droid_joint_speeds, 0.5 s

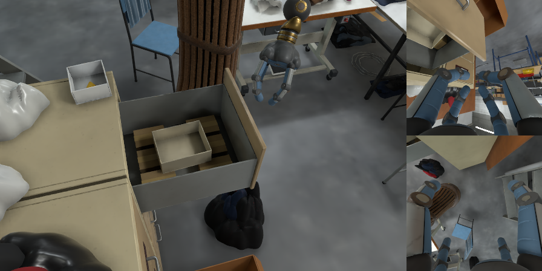R joints -32 116 72 111 63 98 -158, 535 -455 1662, 7 4 -100, -28 -96 -6, 195, tips 0 -110 179, 109 0 179, 0 109 179, -109 0 179. L joints 102 108 -115 131 36 -28 28, 565 580 1378, 71 8 -70, -58 63 -52, 36, tips 0 28 179, 28 0 179, 0 -28 179, -27 0 178. Torso joints 692. Camera 1273 740 2091, -53 -29 -80, -50 87 2

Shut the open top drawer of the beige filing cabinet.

[0.01, 0.00, 0.00, 0.00, 0.00, 0.00, -0.01, 0.00, 0.000, 0.000, 0.000, 0.000, 0.000, 0.000, 0.000, 0.000, 0.000, 0.000, 0.000, 0.000, 0.02, -0.34, -0.31, -0.34, -0.29, 0.35, -0.33, 0.81, 0.000, 0.000, 0.000, 0.000, 0.000, 0.000, 0.000, 0.000, 0.000, 0.000, 0.000, 0.000, 0.000]
